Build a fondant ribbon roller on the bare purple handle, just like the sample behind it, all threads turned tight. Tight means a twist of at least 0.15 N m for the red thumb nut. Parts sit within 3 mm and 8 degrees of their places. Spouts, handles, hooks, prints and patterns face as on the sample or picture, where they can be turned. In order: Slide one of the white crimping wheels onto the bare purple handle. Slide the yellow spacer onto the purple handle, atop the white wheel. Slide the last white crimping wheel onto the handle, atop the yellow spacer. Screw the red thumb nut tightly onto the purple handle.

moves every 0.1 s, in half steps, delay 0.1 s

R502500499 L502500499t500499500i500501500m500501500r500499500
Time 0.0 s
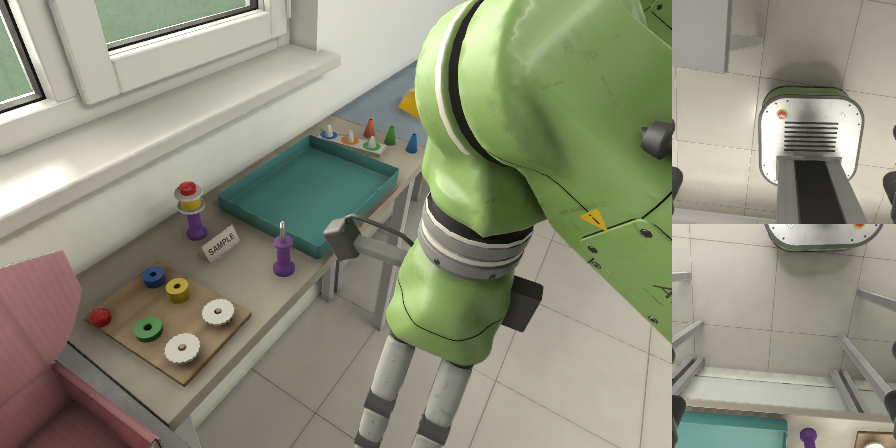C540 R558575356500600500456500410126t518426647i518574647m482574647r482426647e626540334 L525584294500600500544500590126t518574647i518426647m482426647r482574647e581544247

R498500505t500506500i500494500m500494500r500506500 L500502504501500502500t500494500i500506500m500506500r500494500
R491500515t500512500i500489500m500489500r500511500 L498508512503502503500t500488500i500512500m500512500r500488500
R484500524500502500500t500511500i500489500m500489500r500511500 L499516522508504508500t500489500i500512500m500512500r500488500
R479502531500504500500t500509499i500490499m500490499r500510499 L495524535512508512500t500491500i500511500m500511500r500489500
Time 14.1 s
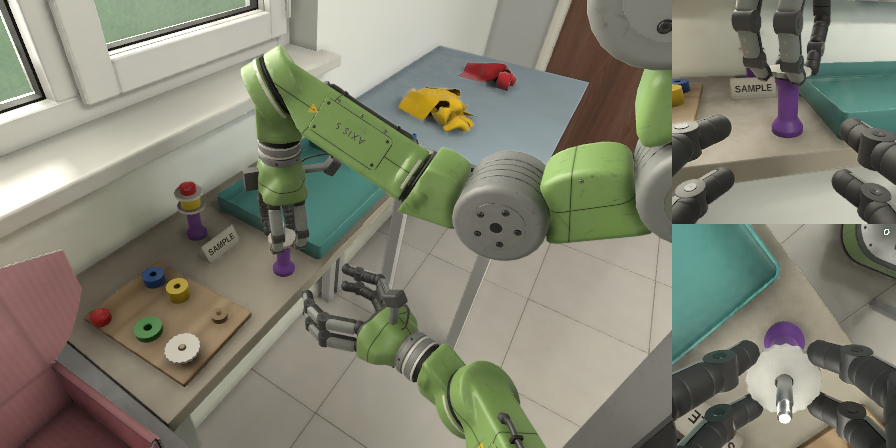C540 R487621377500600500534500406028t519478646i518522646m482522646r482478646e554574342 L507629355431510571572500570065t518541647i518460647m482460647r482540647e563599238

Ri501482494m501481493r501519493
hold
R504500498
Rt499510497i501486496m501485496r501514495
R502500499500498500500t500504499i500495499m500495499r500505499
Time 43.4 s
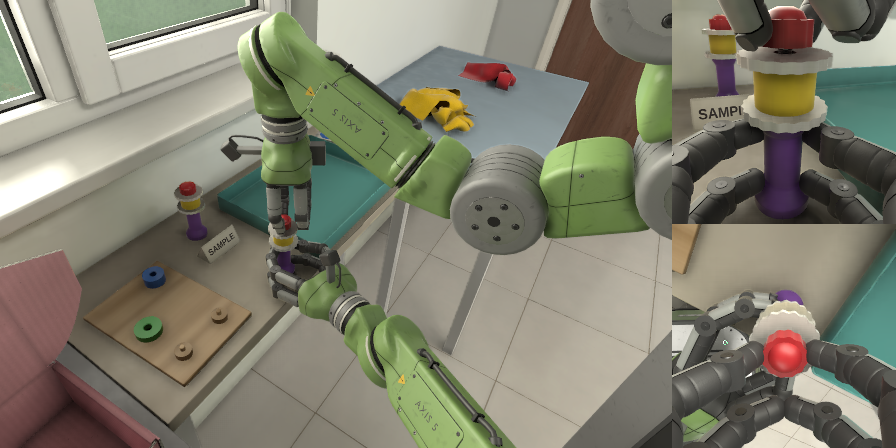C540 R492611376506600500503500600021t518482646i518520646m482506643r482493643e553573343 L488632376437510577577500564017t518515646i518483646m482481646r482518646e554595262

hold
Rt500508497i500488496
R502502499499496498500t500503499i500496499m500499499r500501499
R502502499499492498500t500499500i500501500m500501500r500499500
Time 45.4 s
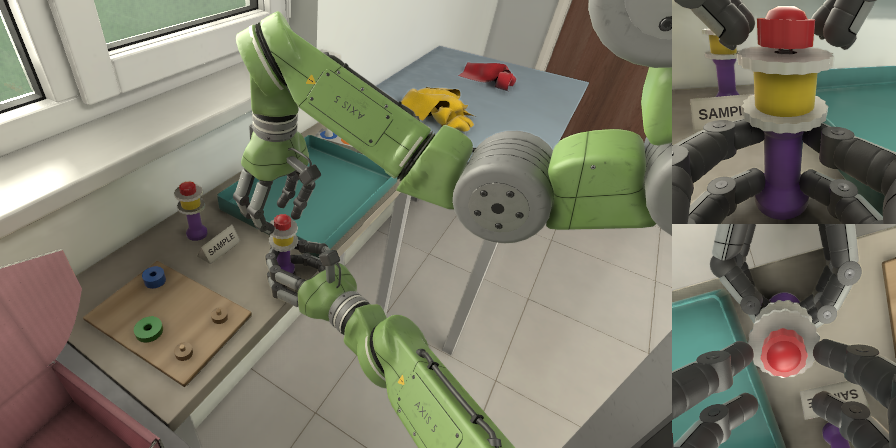C540 R484612380496600504435501424036t518474647i518526647m482525647r482475647e553568343 L488632376437510577577500564016t518516646i518483645m482481646r482518646e554595261

R496498482500384500500e502502499
R498498481500384500500e502500499
R503498481500384500500e504498498
R507498482500384500500e504500498
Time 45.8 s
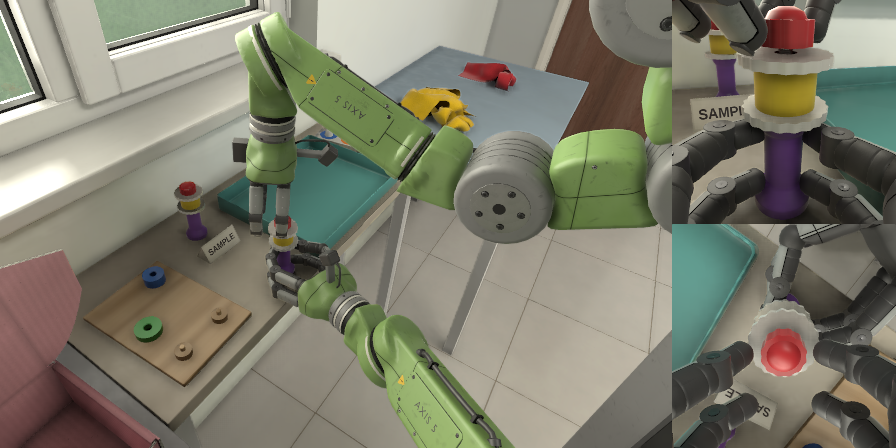C540 R483612376495600499526501403036t518474647i518526647m482525647r482475647e553568342 L488632376437510577577500564016t518516646i518483645m482481646r482518646e554595261

R511498484500384500500e504502498
R513498485500384500500e502500499
R517498488500382500500e504498498
R518498492500382500500e504496498
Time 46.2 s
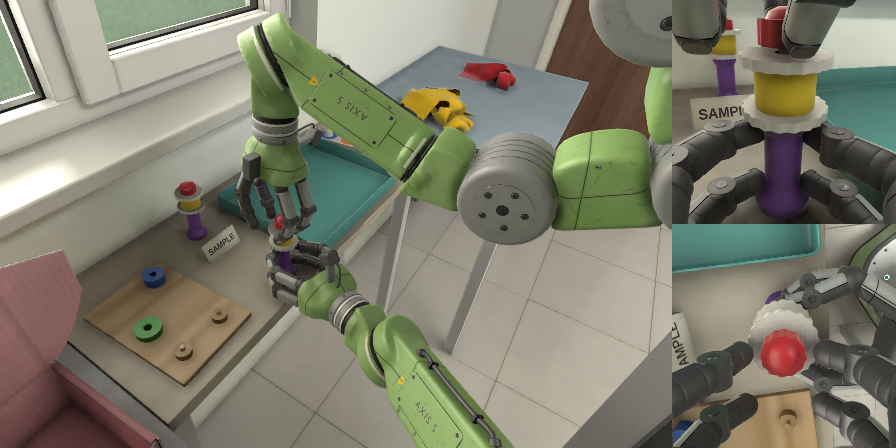C540 R485611373497600495590500457036t518474647i518526647m482525647r482475647e554568342 L488632376437510577577500564016t518516646i518483645m482481646r482518646e554595261

R518498496500384500500e502496499
R517498499500382500500e500498500
R518498501500384500500e500498500
R518498505500384500500e500496500
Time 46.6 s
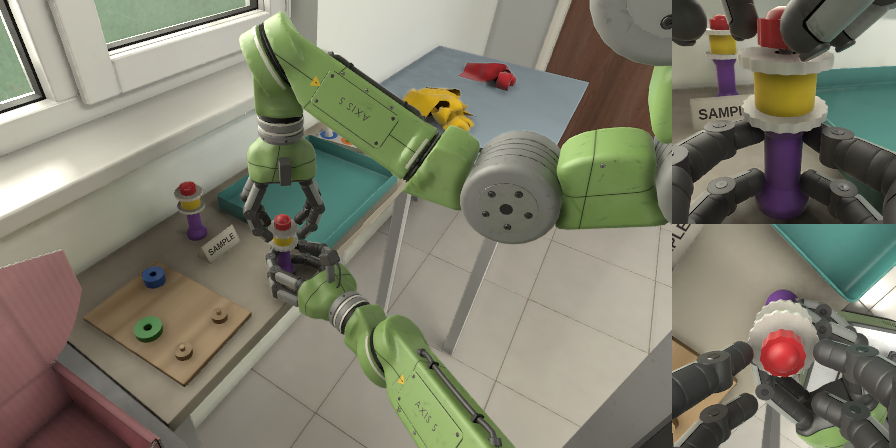C540 R489611373501600495595501530036t518474647i518526647m482525647r482475647e554568342 L488632376437510577577500564016t518516646i518483645m482481646r482518646e554595261

R515498509500382500500e500496500
R511498510499386498500e500492500
R508498509500406500500 Le501504497
R506498508500432500500
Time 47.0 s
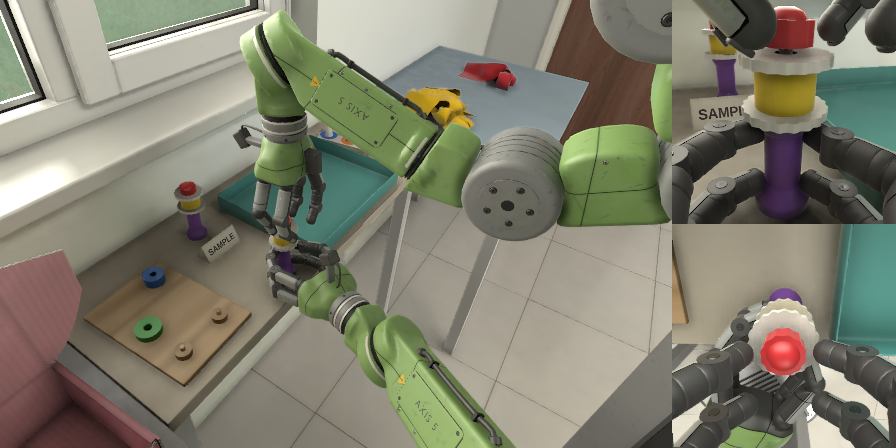C540 R491611375505600497542500591036t518474647i518526647m482525647r482475647e554567342 L488632376437510577577500564016t518516646i518483645m482481646r482518646e554595262

R503500503502464499500e500500500
hold
hold
hold
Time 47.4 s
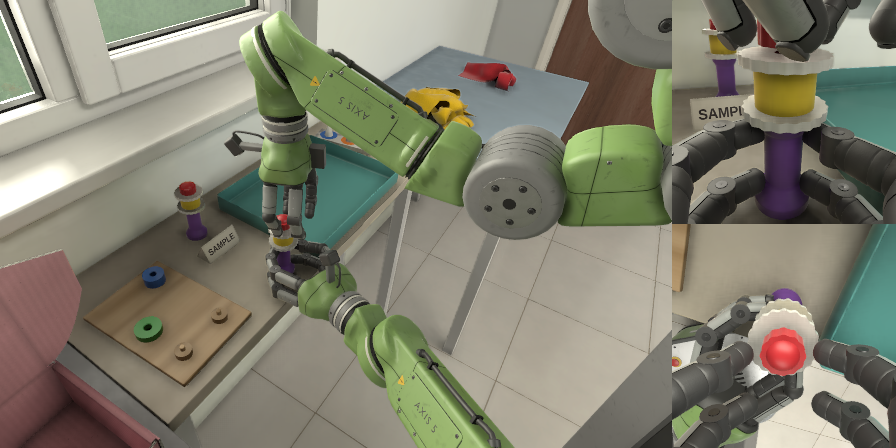C540 R492611376506600499520500598036t518474647i518526647m482525647r482475647e555566342 L488632376437510577577500564016t518516646i518483645m482481646r482518646e554596261

hold
Rt500503500i500497500m500497500r500503500
R501498497500502500500t500505500i500495500m500495500r500505500
R501498497500504500500t500505500i500495500m500495500r500505500
Rt500505500i500495500m500495500r500505500
R502498499500502500500t500505500i500495500m500495500r500505500
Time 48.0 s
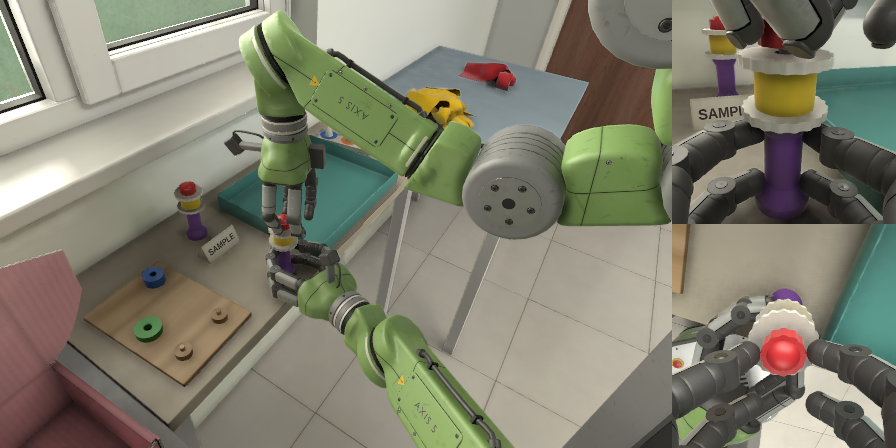C540 R492611376506600499522500598027t518479647i518521647m482521647r482479647e554566342 L488632376437510577577500564016t518516646i518483645m482481646r482518646e554596261

R503498497500508500500t500504499i500494498m500494498r500506498
R502498495500526500500t500513494i500481492m500482492r500518492
R499500492500550500500t500522489i500469484m500472485r500528485
R495498489500580500500t500524488i500466482m500473485r500527485
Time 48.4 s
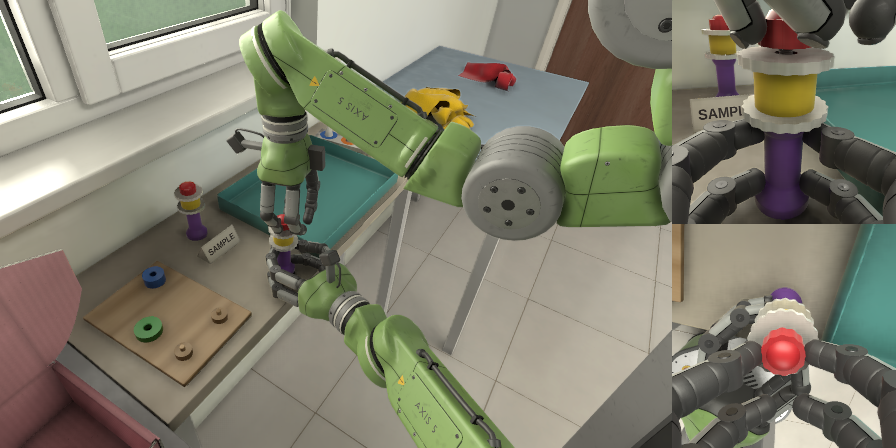C540 R491611375506600497541500591021t518482646i518519646m482506641r482494641e554567342 L488632376437510577577500564016t518516646i518483645m482481646r482518646e554596261

R492498486501604502500t500525488i500465482m500480489
R488496488501614502500e496510502
R487496490500616500500r500520490e498500501
R486496493500618500500t500524489e496500502
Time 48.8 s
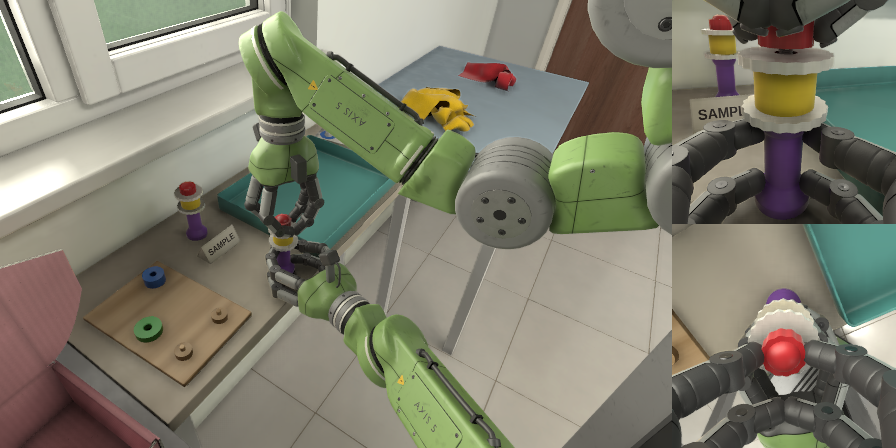C540 R489611373503600494590500544021t518482646i518519646m482505641r482495641e554570342 L488632376437510577577500564016t518516646i518483645m482481646r482518646e554595261

R485496496500618500500e496502502
R485498500500618500500e496502502
R486498504502618499500e496504502
R488496507502618499500e495512502 Lt501468481i499545468m499546470r499457473e500500500
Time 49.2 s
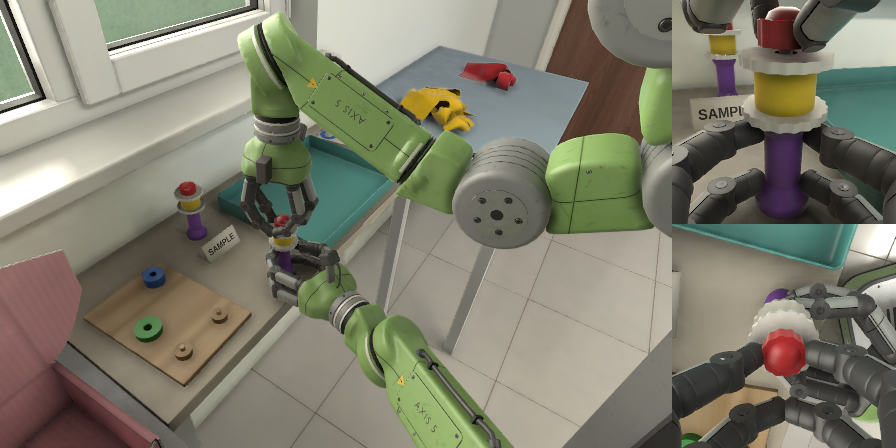C540 R486611373498600494592500460021t518482646i518519646m482505641r482495642e553570342 L488632376437510577577500564016t518516646i518483645m482481646r482518646e554595261

R489496509500616500500t501523489i500466483m500481489r500519489e495512502
R492496512500616500500e495514502 Le500498500
R496496515500618500500e493516503
R500498515500618500500e495512502 Le500500500
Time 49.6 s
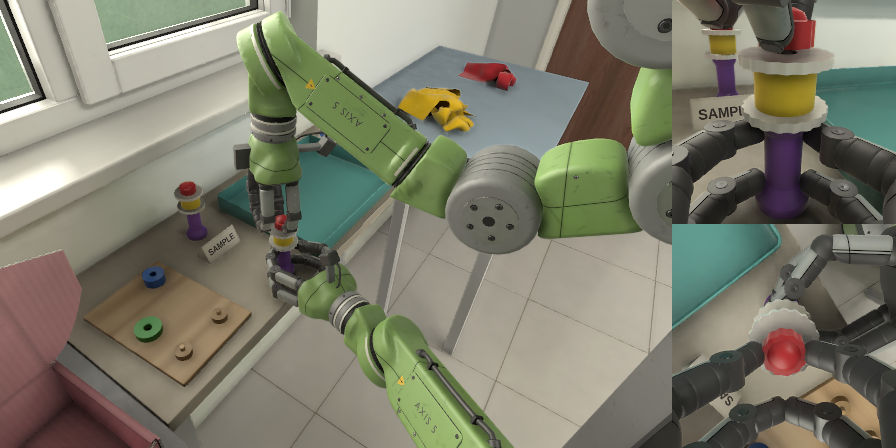C540 R483611375494600498530500405021t519482646i518519646m482505641r482495642e552573343 L488632376437510577577500564017t518516646i518483645m482481646r482518646e554596261

R502498514500618500500t500522490i500467483m500482490r500518489e496506502
R506498515500616500500e498504501
R510496513500616500500e498500501
R513496510500618500500e500494500
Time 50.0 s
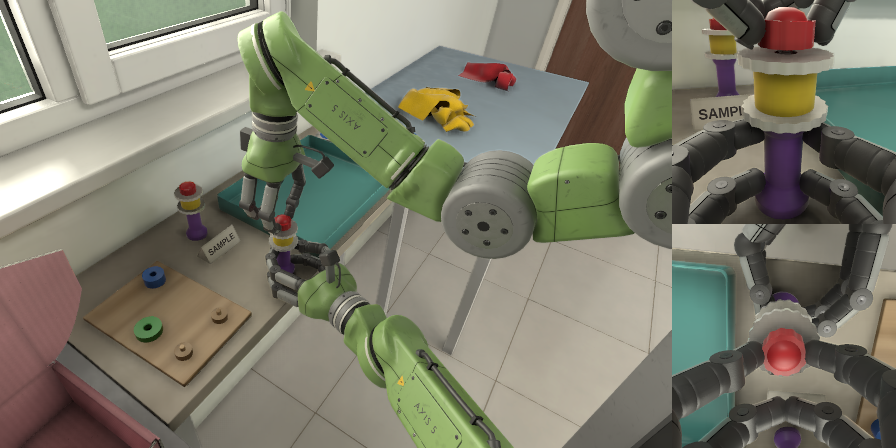C540 R484611379495600503447500415021t519482646i518519646m482506642r482495642e551575344 L488632376437510577577500564017t518516646i518483645m482481646r482518646e554596261

R515498509500618500500i500468484r500517490e502490499
R518498505500618500500e502488499
R518496501500616500500e504488498
R519496498500616500500e504486498
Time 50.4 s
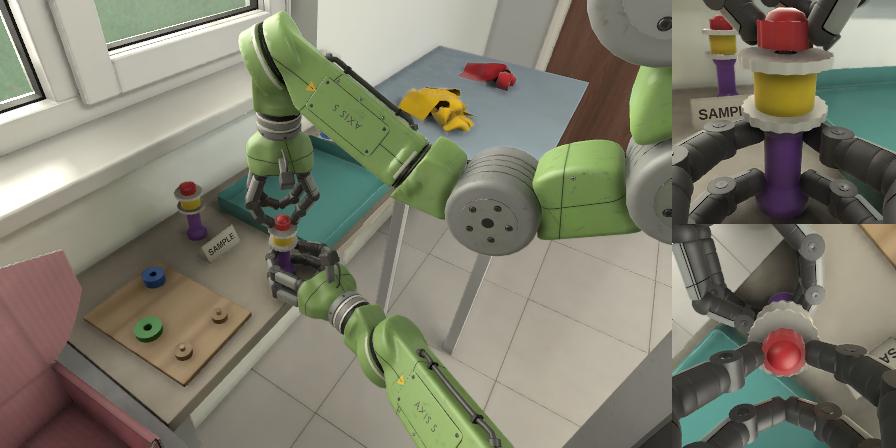C540 R487611381499600506401500486021t519482646i518519646m482506642r482495642e552574343 L488632376437510577577500564017t518516646i518483645m482481646r482518646e554595261

R517498495500618500500e505484498
R516496491500618500500e504484498 Le500504500
R514496487500616500500m500483491e502490499
R513496485500616500500e500498500
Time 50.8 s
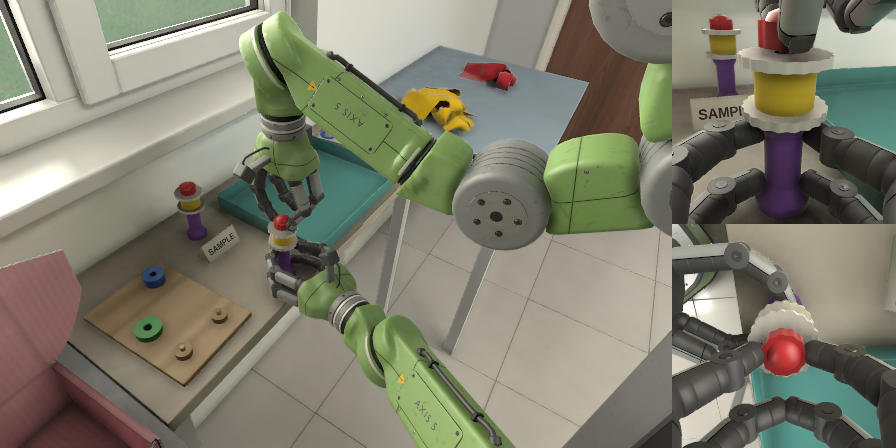C540 R490611380504600505425500566021t519482646i518519646m482506642r482495642e553571343 L488632376437510577577500564017t518516646i518483645m482481646r482518646e554595262

R511498484500612500500t500522491r500517491e498502501
R507498486498592501500r500516491
R503496488498568501500
R501496493500538500500t500521491i500470486m500484492r500515492
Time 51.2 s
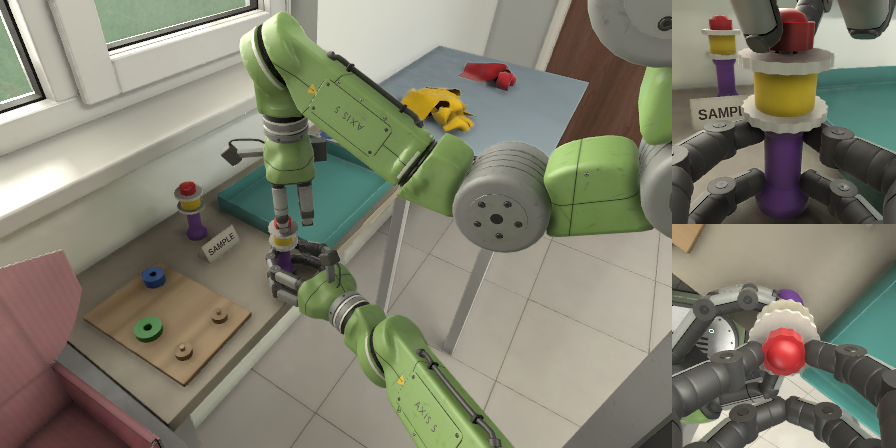C540 R492611377506600500490500599021t519482646i518519646m482506642r482495642e553572342 L488632376437510577577500564016t518516646i518483645m482481646r482518646e554595261

R501498497t500519491i500472487m500486493r500513493
Rt500517493i500474489m500488495r500511495
Rt500516493i500476490m500490495r500509495
Rt500512495i500482493m500492496r500507496
R502498499500496500500t500504499i500494499m500497499r500503499
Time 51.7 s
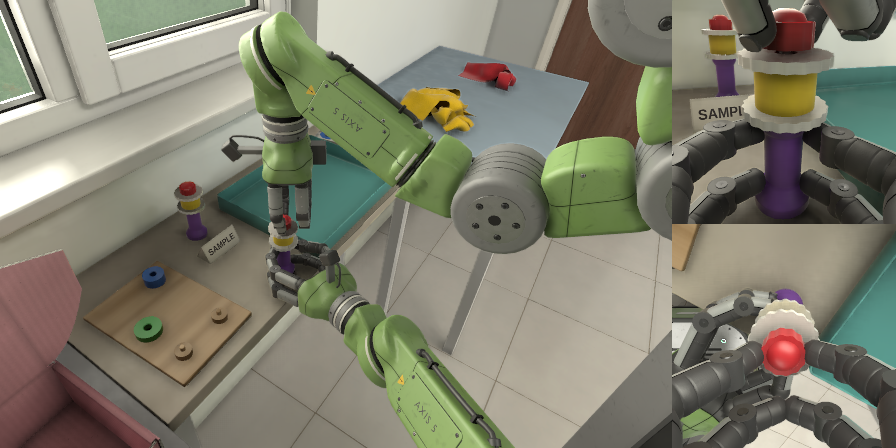C540 R492611377506600500500500600021t518482646i518519646m482506642r482495642e553572343 L488632376437510577577500564017t518516646i518483645m482481646r482518646e554595261

R502498499500494500500t500499500i500501500m500501500r500501500
R502498499500492500500i500501500r500499500
R502498499500488500500t500499500i500502500m500502500
R502498504500470500500t500499500i500502500m500502500r500498500
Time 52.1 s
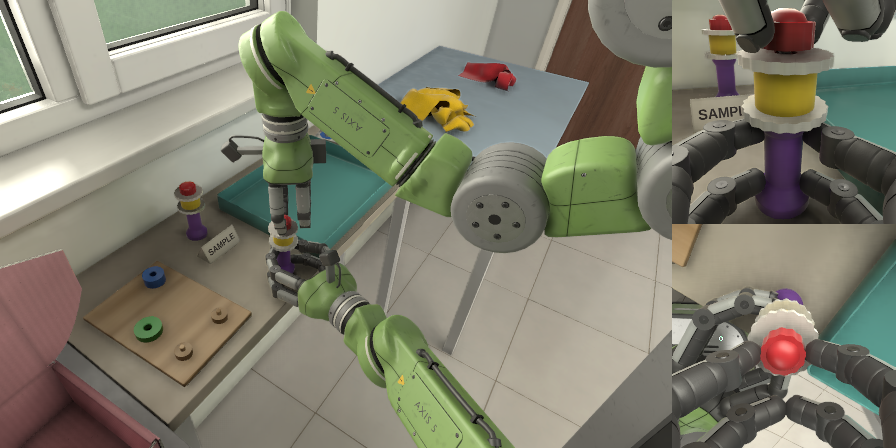C540 R492611377506600500495500600026t518479647i518521647m482508643r482493643e553572343 L488632376437510577577500564017t518516646i518483645m482481646r482518646e554595261

R501498506500448500500t500495500i500505500m500508501r500492501
R498498510500420500500t500493500i500506500m500513503r500486503
R494498511501398502500t500495500i500503500m500513503r500486503
R491498510501386502500t500499500m500510503r500489503
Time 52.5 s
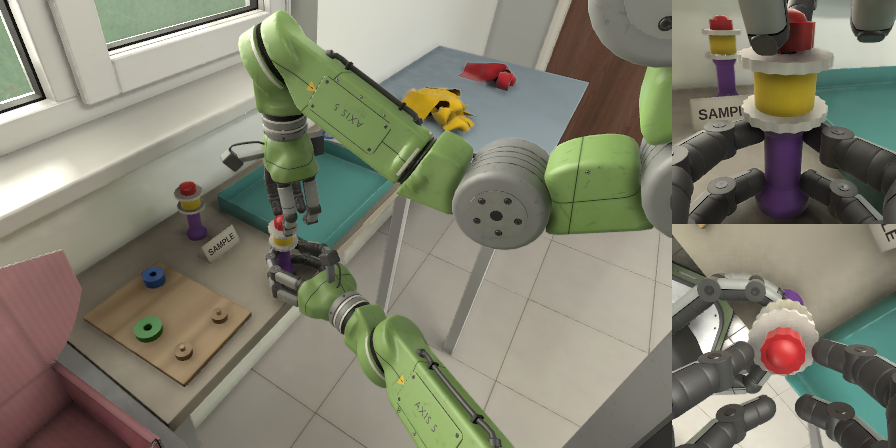C540 R491611379506600503451500587036t518474647i518526647m482517645r482484644e553571343 L488632376437510577577500564016t518516646i518483645m482481646r482518646e554595261

R489500509500384500500e502484499
R487500506500384500500m500504501r500496501e500488500
R484498503500384500500m500502500e498496501
R484498498500384500500e498502501
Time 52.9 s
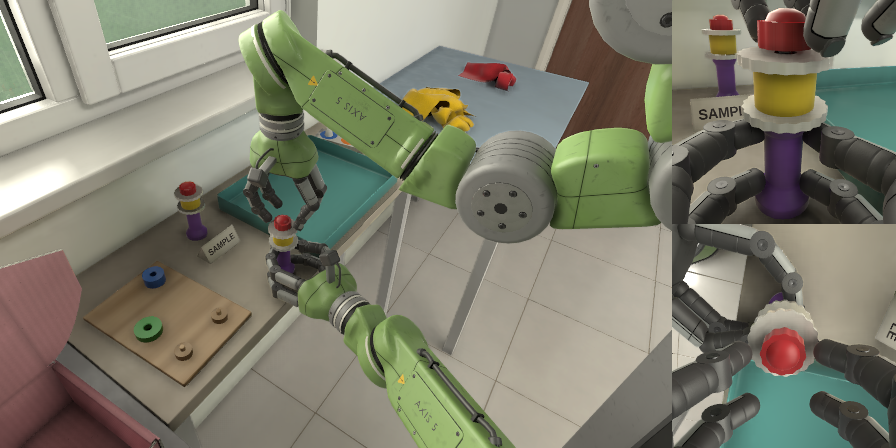C540 R488611381501600506402500520037t518474647i518526647m482525647r482476647e553568342 L488632376437510577577500564017t518516646i518483645m482481646r482518646e554595262

R485498496500384500500e498504501
R488498492500384500500e500502500
R489498490500384500500e500504500
R490498487500384500500
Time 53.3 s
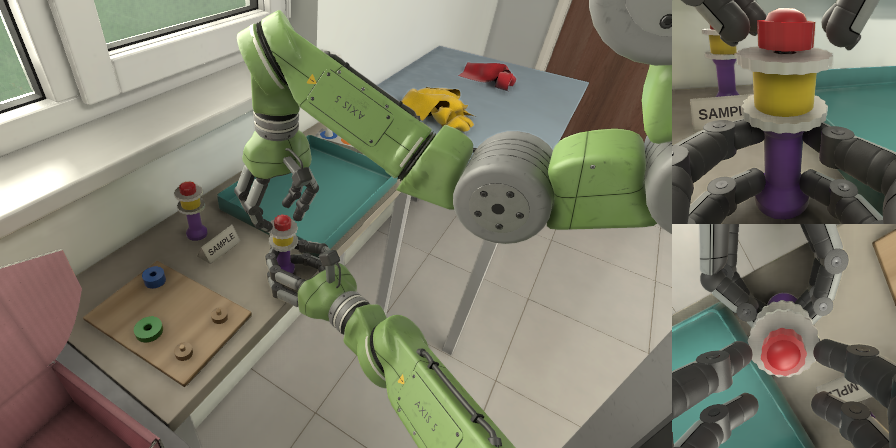C540 R484611380496600504428500431037t518474647i518526647m482525647r482475647e553569343 L488632376437510577577500564016t518516646i518483645m482481646r482518646e554595261

R493498484500382500500e500498500
R496498482501384502500e502502499
R498498481501384502500e502502499
R503498481500384500500e502500499
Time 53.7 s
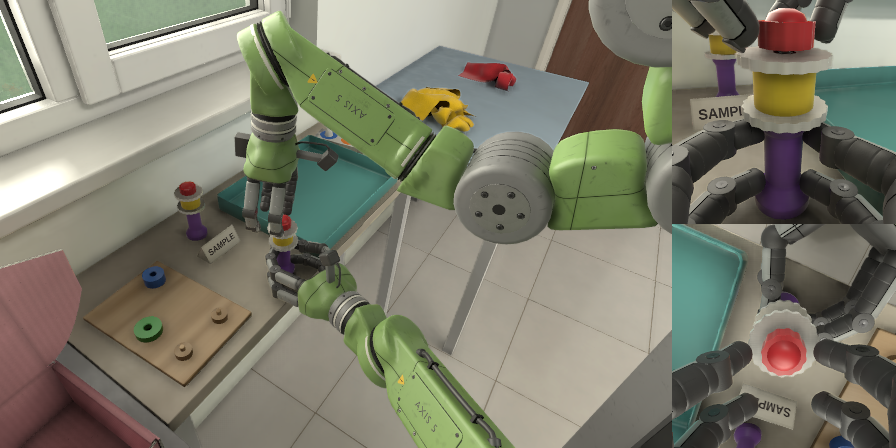C540 R483611377494600501495500400037t518474647i518526647m482525647r482475647e553569343 L488632376437510577577500564017t518516646i518483645m482481646r482518646e554595261

R507498482500384500500e500500500
R511498484500384500500e502498499
R513498485500382500500e502496499
R517498488500382500500e502498499
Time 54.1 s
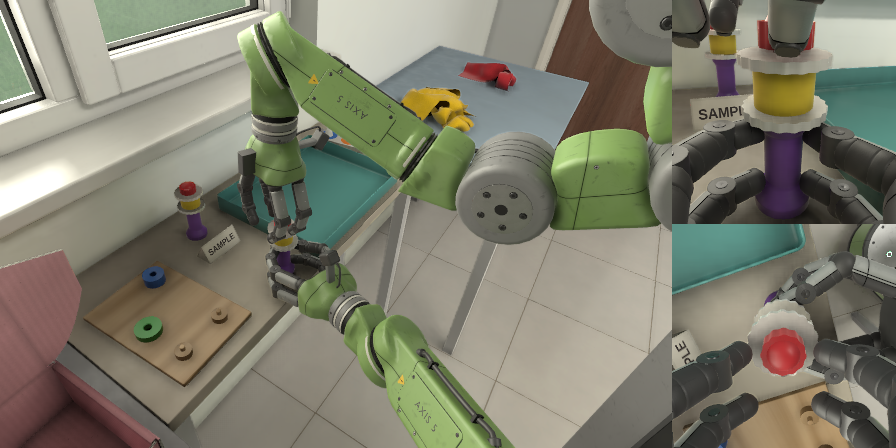C540 R484611374496600496573500431037t518474647i518526647m482525647r482475647e553568342 L488632376437510577577500564016t518516646i518483645m482481646r482518646e554595261

R518500492500384500500e502498499
R518498496500384500500e502496499
R517498499500382500500e502496499
R517498504500382500500e502498499
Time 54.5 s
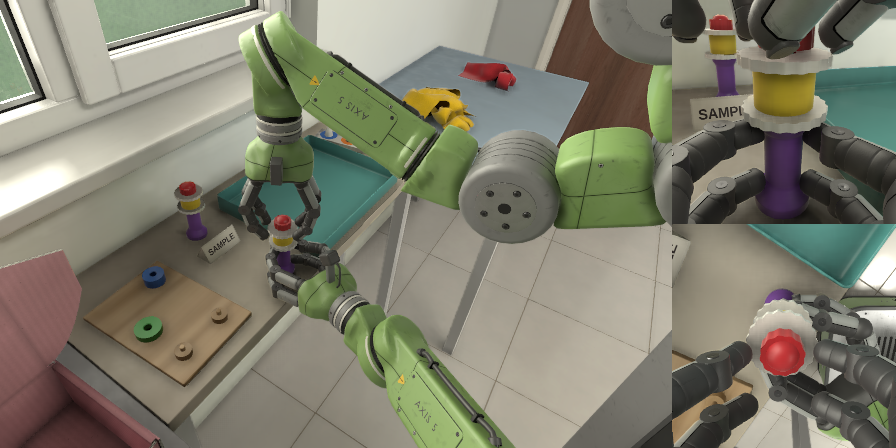C540 R488611372500600494599500511037t518474647i518526647m482525647r482475647e554568342 L488632376437510577577500564016t518516646i518483645m482481646r482518646e554595261

R518498505500384500500e502498499 Li499545468m499546469r499457473
R515498509500384500500e502498499
R511500510500386500500
R508500509500406500500e502492499
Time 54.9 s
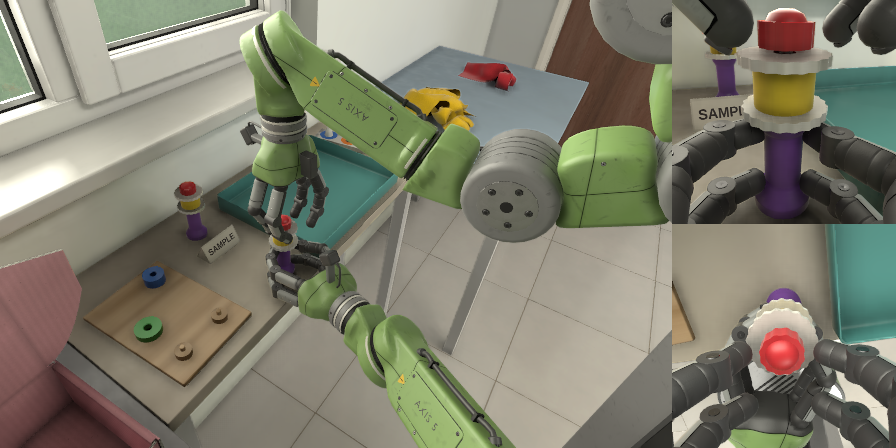C540 R491611374505600496557500582037t518474647i518526647m482525647r482475647e554567342 L488632376437510577577500564016t518516646i518483645m482481646r482518646e554595262

R505498507500432500500e502498499
R502498504500464500500
hold
R502498499 Li499545467m499546469r499457473
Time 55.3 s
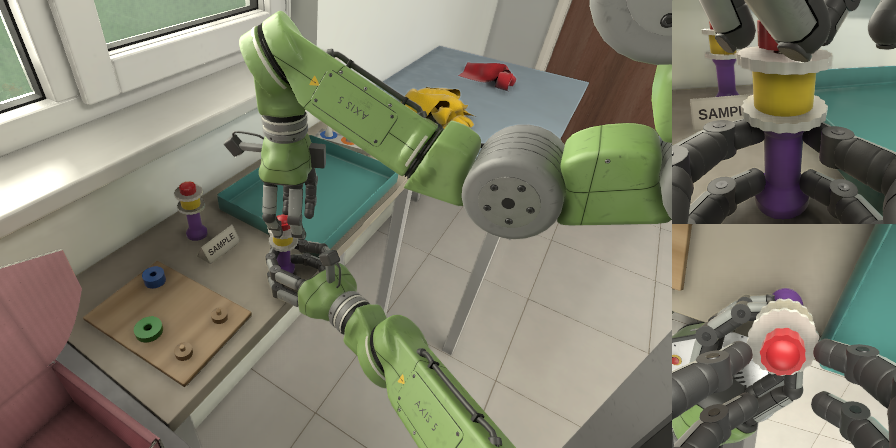C540 R492611376506600498518501598037t518474647i518526647m482525647r482475647e554566342 L488632376437510577577500564016t518516646i518483645m482481646r482518646e554595262

Li499545467m499546469r499457473
Rt500504500i500497500m500497500r500503500 Li499545467m499546469r499457473
R501498497501502502500t500506500i500495500m500495500r500505500 Li499545467m499546469r499457473
Rt500506500i500495500r500505500 Li499545467m499546469r499457473
R503498497500504500500t500506500i500495500m500495500r500505500 Li499545467m499546469r499457473
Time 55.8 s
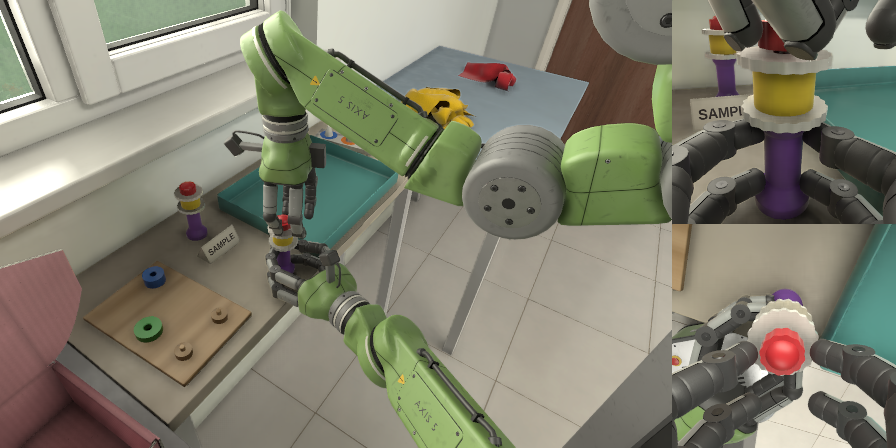C540 R492611376506600498519500598029t518478647i518523647m482522647r482478647e554566342 L488632376437510577577500564016t518516646i518483645m482481646r482518646e554595262

Rt500505500i500495500m500495500r500505500 Li499545467m499546469r499457473
R501498497502504499500t500505498i500494498m500494498r500506498 Li499545467m499546469r499457473
R501498497502508499500t500514494i500480492m500482493r500518492 Li499545467m499546469r499457473
R500498496500526500500t500522489i500469485m500473486r500528486 Li499545467m499546469r499457473
